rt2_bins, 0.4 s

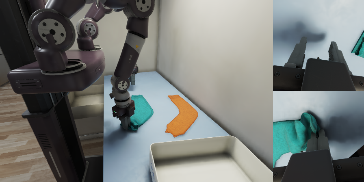R 243 -130 817, 6 2 -100, -70 -71 -6, 5. L 295 298 863, 0 0 -100, 21 -98 0, 50. Base. Camera 257 -622 1236, 7 90 -44, 100 -9 -2

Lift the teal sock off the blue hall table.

0 142 165 175 126 131 167 255 128 128 128 128 128 128 119 128 128 128
